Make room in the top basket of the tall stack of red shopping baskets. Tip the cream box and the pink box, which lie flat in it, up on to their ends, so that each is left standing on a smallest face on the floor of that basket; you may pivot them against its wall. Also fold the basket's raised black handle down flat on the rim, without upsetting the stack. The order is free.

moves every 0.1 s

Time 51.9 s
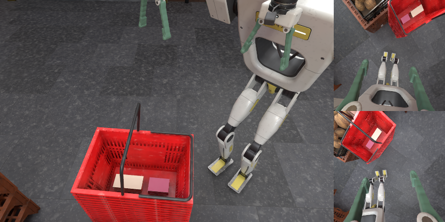C546 R488595446500600500432500573124e503516517 L578598404500600500432500573124e633514355

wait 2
R499500501
R498499502500501500500
R498498503499501500500
R497497504498502500500
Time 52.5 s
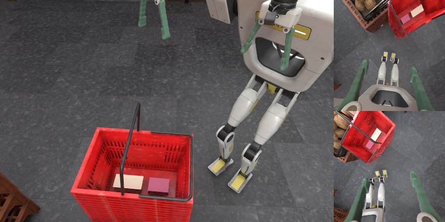C546 R487594446500600499432500574124e503516518 L578598404500600500432500573124e633514355

R495496506498502500500
R494495508498502500500
R494495508498503500500
R494494509498504499500e503499513
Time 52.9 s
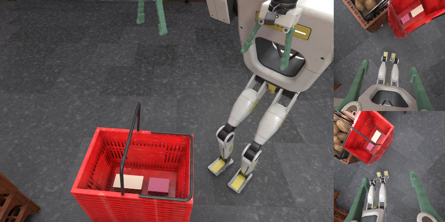C546 R485592449500600496435503576124e503517523 L578598404500600500432500573124e634514354

R493493511497504499500e503499516
R492493512496504500500e502501518
R492494513496504499500e501503520
R491494515496505499500e502504520
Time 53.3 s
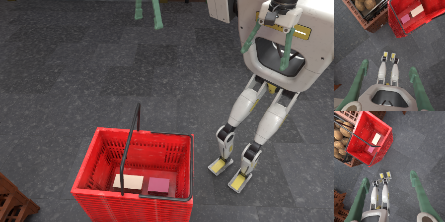C546 R482590454501600491440508580124e504517531 L578598404500600500432500573124e633514354

R491492515496505499500e502504522
R491493516495505499500e502505523
R491493517495505498500e502507525
R492495519495506498500e502509525
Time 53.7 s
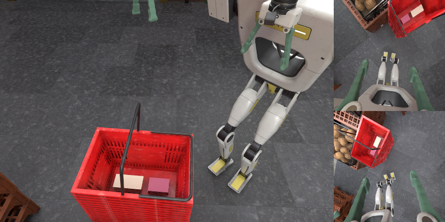C546 R478586461502599483447516583124e504520541 L578598404500600500432500573124e633514354

R492494518494506498500e503510527
R492495518493505498500e503512528
R493496519493505497500e503513528
R493498519493506496500e502515527
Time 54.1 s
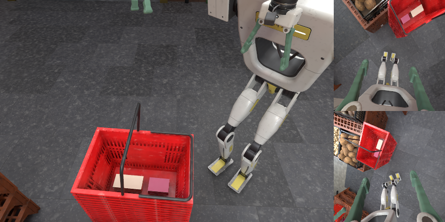C546 R474584469504596473455526585124e505525553 L578598404500600500432500573124e634514354

R493499518492506496500e502517527
R494500518492505496500e502520527
R495500517492504496500e502522526
R495502516491504496500e502524526
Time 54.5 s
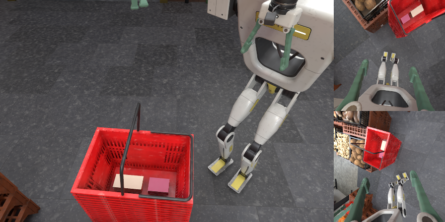C546 R471584477508591460463540584124e506534565 L578598404500600500432500573124e634514354

R495503515491505496500e502526525
R496504513491504495500e501527523
R496506511491504495500e500528520
R495507509491503495500e500529518
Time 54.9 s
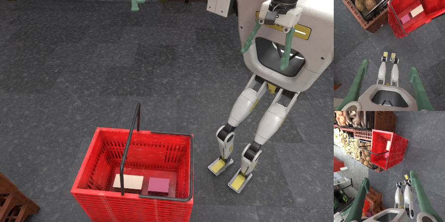C546 R469586483511584447472554579124e506546576 L578598404500600500432500573124e634514354

R496508507491503495500e499530515
R496508505491502495500e498530513
R496509502491502495500e497530510
R496510500492502495500e496529507
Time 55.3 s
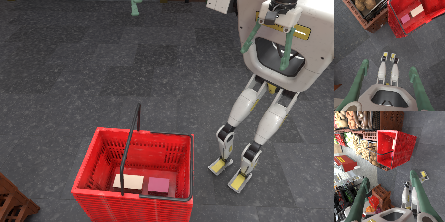C546 R467589485515574435480567572124e505560582 L578598404500600500432500573124e634514354

R497510497492501495500e495529504
R497510494492500495500e494529502
R497510491492500495500e493528499
R498509489493499496500e491528497
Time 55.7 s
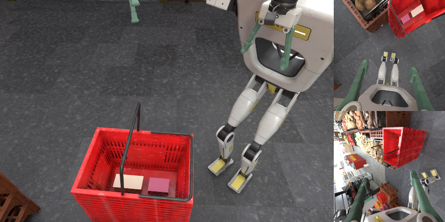C546 R466594483520564426486576563124e503573583 L578598404500600500432500573124e634514354

R499509486493498496500e489528495
R500510482493498496500e490529491
R502507479493497496500e488526489
R503505476493496496500e485524485
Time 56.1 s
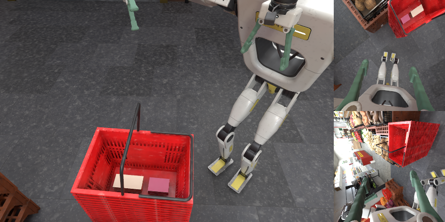C546 R466597476527555421489583554124e498585579 L578598404500600500432500573124e634514355

R504504474494495496500
R506504471494495497500
R507502469494495498500
R509501468495494498500e484516476
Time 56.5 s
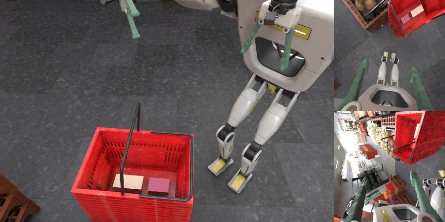C546 R469599463535546419489588545124e492594570 L578598404500600500432500573124e633514355

R510498466496493498500e484511473
R512498464496492499500e485508472
R513498464497492500500e485506470
R513499463497492502500e485504469
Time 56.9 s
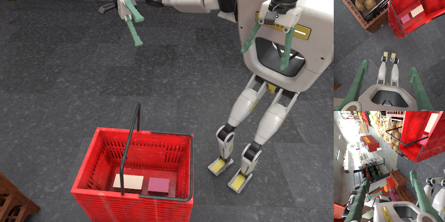C546 R474598448546541421486591539124e485598557 L578598404500600500432500573124e634514355

R514500463498492503500e487501469
R515501463498492504500e487497469
R515502463499492505500e488495467
R516505463500492506500e489493467
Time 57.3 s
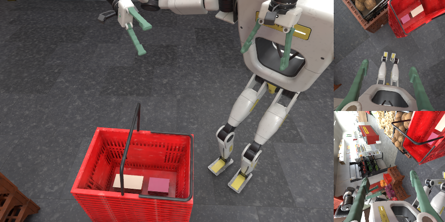C546 R481599432553542427476591534124e479597542 L578598404500600500432500573124e633514355

R515506463500491507500e491489467
R515507465500491508500e492487467
R515507466500492510500e493485468
R515508468501492511500e495482469
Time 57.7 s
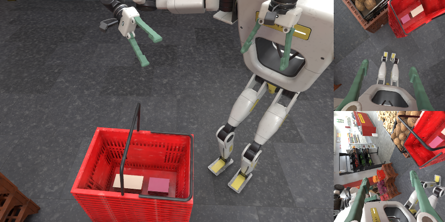C546 R488602416557549434460587530124e475591527 L578598404500600500432500573124e633514355

R514508470502492511500e497480469
R512508472502493512500e498478471
R510508475502493513500e499477471
R509507477502493513500e501476472
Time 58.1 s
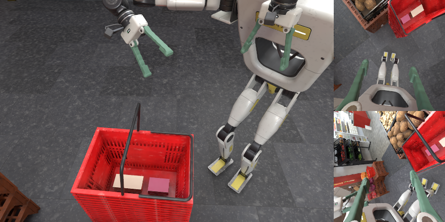C546 R493606404555561443442577526124e474582514 L578598404500600500432500573124e633514355

R507508479503493513500e504474474
R505507481503494513500e504474475
R503506483503494514500e506475476
R500505485503495514500e508474479
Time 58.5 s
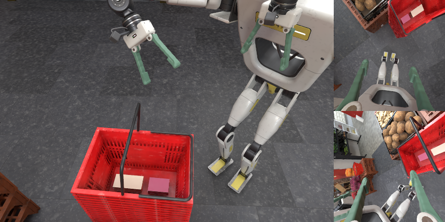C546 R496609395548573451426563522124e476570502 L578598404500600500432500573124e633514355

R498504487503495514500e509473480
R496503489503495514500e509472482
R494504491503496514500e510476484
R492500491503496514500e510475485
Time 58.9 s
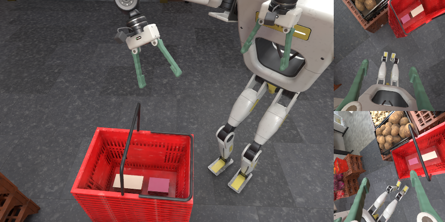C546 R494610390535583457413546518124e480559494 L578598404500600500432500573124e633515355

R491499493503496513500e512475485
R489497494503497513500e512475488
R488499496503497513500e512479487
R487495496502497513500e513478488
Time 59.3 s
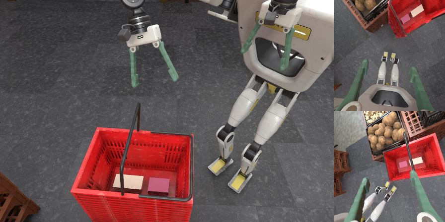C546 R490610388520591463405527514124e485549488 L578598404500600500432500573124e633514355

R487495497503498512500e513479491
R487494498503499512500e513480492
R487492499502499511500e512482493
R487491499502498510500e512483493
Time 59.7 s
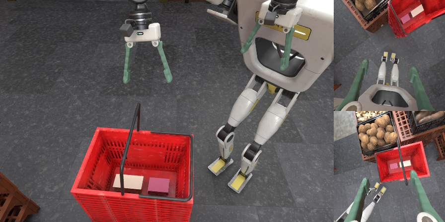C546 R484607386505594466401510512124e491540484 L578598404500600500432500573124e633514355

R486492500502498510500e511485493
R487491500502499509500e511486494
R488492501502500508500e510487495
R489492501502499508500e510488496
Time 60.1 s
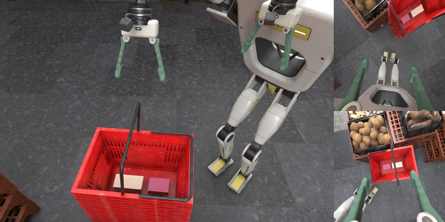C546 R478603387493595469401497511124e495534482 L578598404500600500432500573124e633514354

R490492500502499507500e509490497
R492493501501500506500e507492497
R493492500501500505500e507492498
R493495501501500504500e506494497
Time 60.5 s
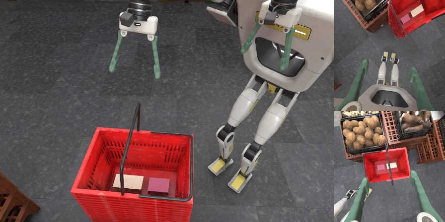C546 R475600387485595471401487509124e499530481 L578598404500600500432500573124e633514355

R494495501501500504500
R497497501
R498498500
R499499500500500501500
